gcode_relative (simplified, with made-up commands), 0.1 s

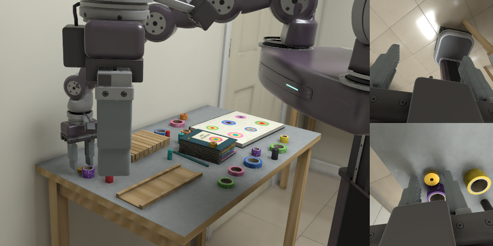R 555 -337 28, -1 1 -100, -86 -52 0, 38. L 466 339 361, 0 0 -100, 0 -100 0, 94. Base. Camera 467 727 515, -17 -93 -32, -98 16 6

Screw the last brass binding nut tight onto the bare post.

T1 G91 G1 X-0.2 Y-0.3 Z-4.0
